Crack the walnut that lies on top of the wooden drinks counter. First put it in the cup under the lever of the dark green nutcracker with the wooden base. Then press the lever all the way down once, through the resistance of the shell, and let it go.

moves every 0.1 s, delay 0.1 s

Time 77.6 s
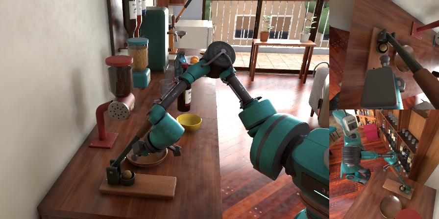C527 R476632435447578534481450585040e543565466

R491476499494513490500
R493476501493512490500
R494475503493511489500
R496474505493510488500
R499473506493510488500
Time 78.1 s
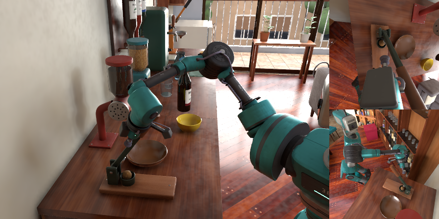C527 R473620436469590532490464593040e541566464

R501473506493510488500e496503498
R504472507494509488500e494506500
R507473509494509487500
R513474509494509487500
R518477508494508488500
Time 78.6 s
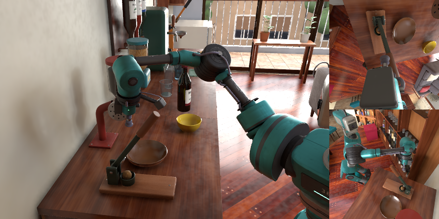C527 R477605440497597523500477597040e539567463

R521487505495506491500
R520497503497504494500
R512501501
R504501500
hold
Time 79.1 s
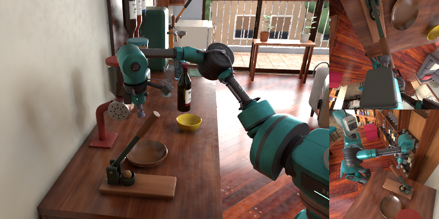C527 R484601442508598517505482598040e542567466

hold
R506504501
R513508502
R520513501
R526518499499500499500
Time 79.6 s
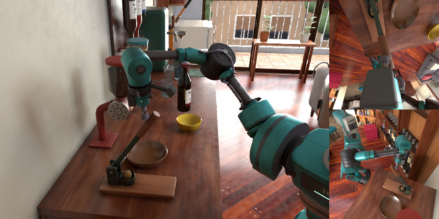C527 R490605442507598517505482598040e546568471

R533527497498500499500
R537534497498500500500e519516525
R536539497498500500500e518516522
R533543497498500500500e515517519
R528547498498500500500e512515515
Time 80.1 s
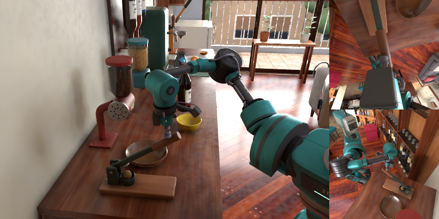C527 R508624440507599514505486599040e555577483

R523548498498500500500
R517545499498500500500
R512540499498500500500
R508534500
R504528500499500500500
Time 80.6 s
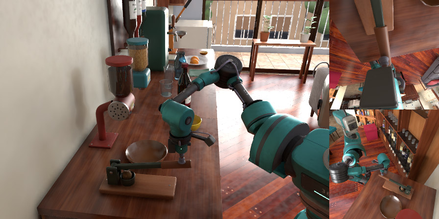C527 R517647439507599511505489599040e556583487

R502523501
R501519501499500500500
R500514501
R499511501
R499509501
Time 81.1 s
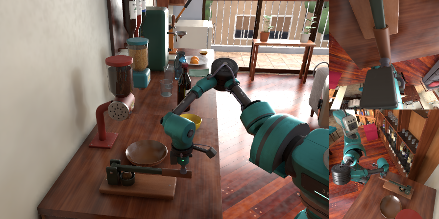C527 R518656439506599509505490599040e554585487

R499509501
R498511501
R498512502
R498513503
R498514504
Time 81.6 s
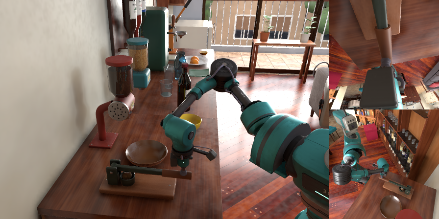C527 R518657438506599509505490599040e553586487

R498515504499499499500
R499506501
R499504500
R498506501
R498507501
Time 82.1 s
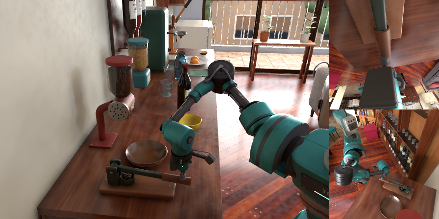C527 R517662439506599508504491600040e552587487

R499508501
R498510501
R497511501
R497510501
R497508501
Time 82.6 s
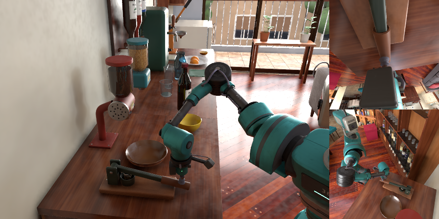C527 R517667439506599508504491600040e549590487

R498506501
R498504501
hold
hold
R499492501
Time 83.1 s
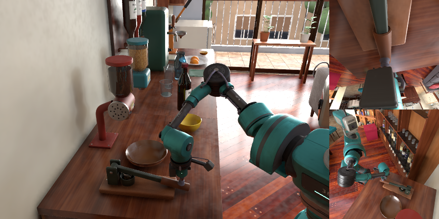C527 R517668439506599508504491600040e549590487

R501479501
R501465501501501500500
R500455501502501500500
R496450500502500499500
R493449501502500499500
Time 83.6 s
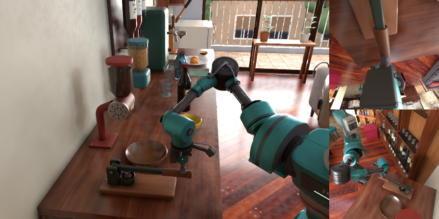C527 R517648439507599510505489599040e556583487

R488451501
R484452502502500500500
R479453502
R476455502502500499500
R472458503502500499500
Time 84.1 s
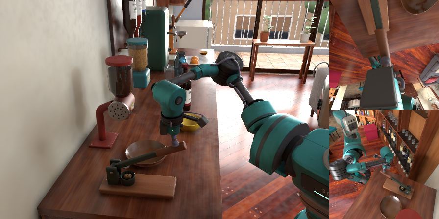C527 R507622440507599514505486599040e554578483

R468461503502500500500
R464464503502500500500
R462466502502500500500e481479471
R463467496
R466468487501499501500
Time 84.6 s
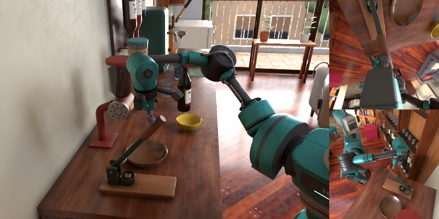C527 R486601441509598517505483598040e544568469

R474469475
R483471466
R491478467500500500500
R495485475
R498492487
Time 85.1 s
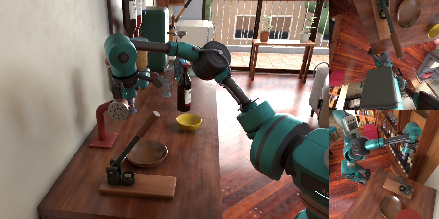C527 R479590427508598518505482598040e535562451

hold
hold
hold
hold
R500500500
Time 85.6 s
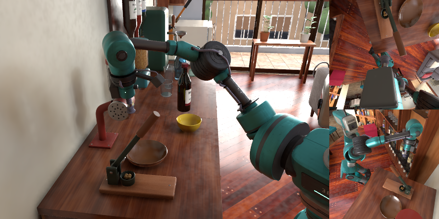C527 R479589426508598517505482598040e535561450

hold
hold
hold
hold
hold
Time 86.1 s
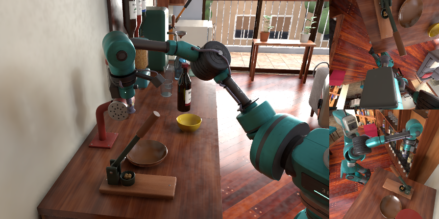C527 R479589426508598517505482598040e535561450

done
